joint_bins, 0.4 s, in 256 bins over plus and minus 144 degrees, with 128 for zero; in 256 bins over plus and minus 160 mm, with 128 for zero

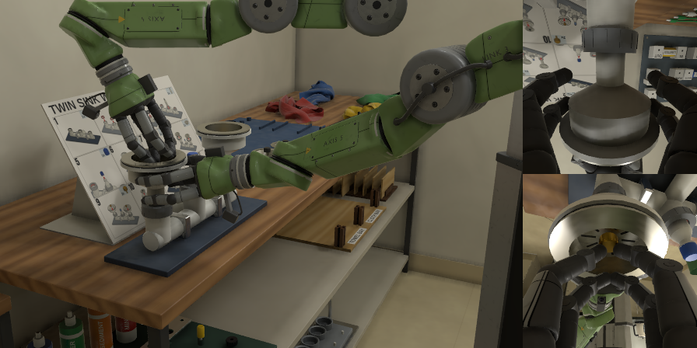R joints 20 27 51 11 114 159 -152, 500 -334 196, -41 20 -89, -45 -90 0, 6, tips 18 -10 146, 18 12 146, -18 6 145, -18 -5 145. L joints -60 12 39 13 55 32 -153, 504 -334 145, 80 -57 -21, 58 82 0, 81, tips 18 49 147, 18 -49 147, -18 -52 146, -18 53 147. Torso joints 821. Base. Camera 657 706 492, -30 -90 -31, -95 31 0

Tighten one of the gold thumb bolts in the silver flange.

135 115 130 147 149 123 174 0 128 131 127 128 124 125 128 124 125 128 132 126 128 128 127 128 128 128 128 166 128 128 128 128 128 128 128 130 128 128 126 128 130 128 128 128
